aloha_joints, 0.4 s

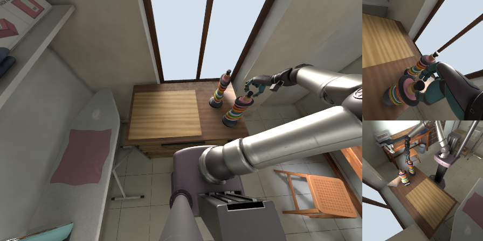R joints 82 38 44 93 14 50 -86, 449 -296 1161, 0 0 -100, 85 52 0, 36, tips 15 21 124, 24 72 125, 6 72 125, -10 40 66, -22 39 60. Torso joints 846. Base. Camera 6 146 1712, 46 -3 -89, -7 -100 0
[1.431, 0.667, 0.770, 1.616, 0.245, 0.874, -1.509, 0.37, 0.015, 0.021, 0.124, 0.024, 0.072, 0.125, 0.006, 0.072, 0.125, -0.010, 0.040, 0.066, -0.022, 0.039, 0.060, 0.846, 0.000, 0.000, 0.000]

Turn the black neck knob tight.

[1.428, 0.666, 0.766, 1.618, 0.244, 0.872, -1.502, 0.28, 0.015, 0.026, 0.124, 0.024, 0.067, 0.125, 0.006, 0.068, 0.125, -0.010, 0.040, 0.066, -0.021, 0.039, 0.060, 0.846, 0.000, 0.000, 0.000]
